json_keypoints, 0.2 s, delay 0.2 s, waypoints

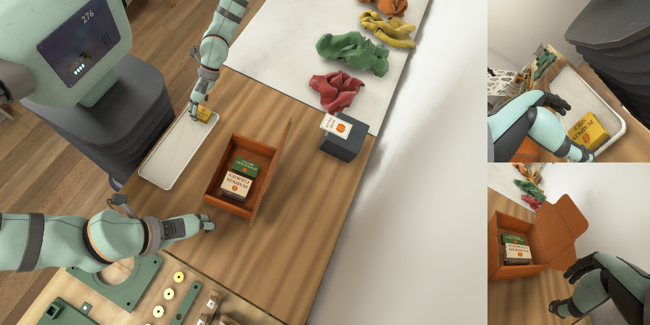R 504 -218 201, 11 10 -99, 73 67 15, 40, tips 13 13 105, 18 65 105, 3 65 105. L 283 125 55, 0 0 -100, -6 100 0, 69, tips 13 2 105, 18 -79 106, 3 -80 106. Base. Camera 608 -256 780, -14 36 -92, 87 48 6
{"right": {"points": [490.3, -229.7, 319.5, 482.0, -238.1, 196.4, 525.6, -198.1, 205.2], "thumb": [13.2, 12.7, 104.9], "index": [17.7, 65.1, 105.2], "middle": [3.3, 65.1, 105.5]}, "left": {"points": [282.9, 125.2, 174.6, 280.0, 169.3, 54.6, 285.8, 80.8, 54.7], "thumb": [12.8, 1.6, 104.7], "index": [17.8, -79.4, 105.5], "middle": [3.3, -79.9, 105.6]}, "base": [0.0, 0.0, 0.000]}

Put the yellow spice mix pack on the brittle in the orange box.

{"right": {"points": [490.1, -229.7, 319.1, 481.9, -238.5, 195.9, 525.9, -198.0, 205.0], "thumb": [12.9, 12.2, 104.3], "index": [17.7, 65.2, 105.2], "middle": [3.3, 64.6, 105.2]}, "left": {"points": [282.8, 126.3, 163.9, 281.1, 164.3, 43.9, 284.3, 88.1, 44.0], "thumb": [12.8, -4.9, 104.7], "index": [17.8, -72.9, 105.5], "middle": [3.4, -72.5, 105.6]}, "base": [0.4, -0.5, 0.000]}
